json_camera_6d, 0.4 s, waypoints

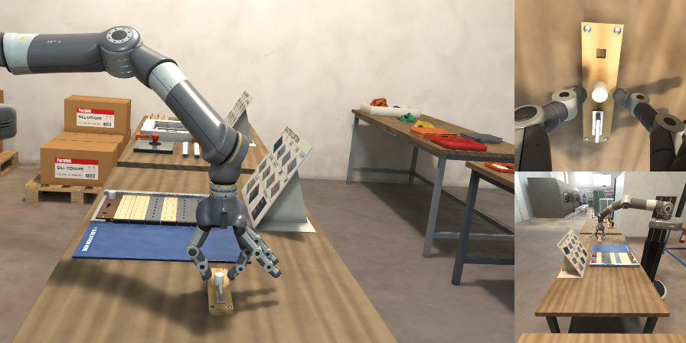R -83 219 1205, -6 97 24, 99 3 13, 33, tips 0 -30 176, 30 125 157, 0 27 178, -30 122 160. Base. Camera 541, 9 -97 -23
{"arm": {"position": [-0.083, 0.219, 1.205], "rotation": [-0.118, -0.243, 0.963, 0.991, 0.027, 0.128], "gripper": 0.033, "thumb": [0.000, -0.030, 0.176], "index": [0.030, 0.125, 0.157], "middle": [0.000, 0.027, 0.178], "ring": [-0.030, 0.122, 0.160]}, "base": [0.000, 0.000, 0.000]}

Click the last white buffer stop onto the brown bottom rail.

{"arm": {"position": [-0.084, 0.225, 1.206], "rotation": [-0.117, -0.243, 0.963, 0.992, 0.024, 0.127], "gripper": 0.034, "thumb": [0.000, -0.030, 0.176], "index": [0.030, 0.124, 0.157], "middle": [0.000, 0.027, 0.178], "ring": [-0.030, 0.125, 0.156]}, "base": [0.000, 0.000, 0.001]}
